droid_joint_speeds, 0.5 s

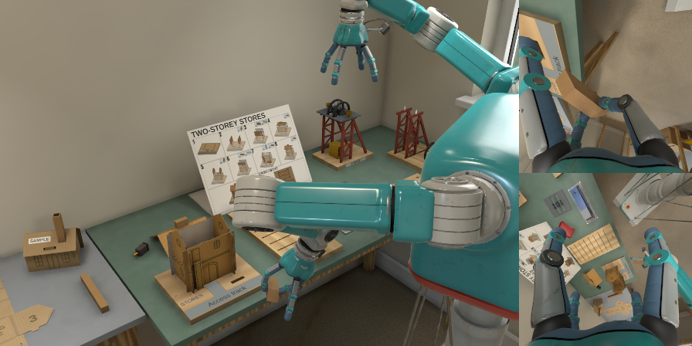R joints 105 46 -57 81 109 -116 -24, 445 -151 539, 0 0 -100, 0 100 0, 126, tips 0 -73 123, 72 0 123, 0 72 123, -72 0 123. L joints 80 39 -110 112 -129 74 -36, 411 206 89, 34 27 -90, -70 -58 -43, 24, tips 0 -4 118, 97 0 108, 0 -42 124, -97 0 108. Torso joints 536. Base. Camera -131 996 931, 53 -70 -47, -80 -59 -2

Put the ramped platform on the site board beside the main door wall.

[0.00, -0.01, -0.01, -0.02, -0.01, 0.00, -0.01, 0.00, 0.000, 0.000, 0.000, 0.000, 0.000, 0.000, 0.000, 0.000, 0.000, 0.000, 0.000, 0.000, 0.17, 0.03, -0.37, -0.65, 0.10, -1.33, -1.71, 0.93, 0.000, 0.000, 0.000, 0.000, 0.000, 0.000, 0.000, 0.000, 0.000, 0.000, 0.000, 0.000, 0.000, 0.001, 0.000, 0.000]
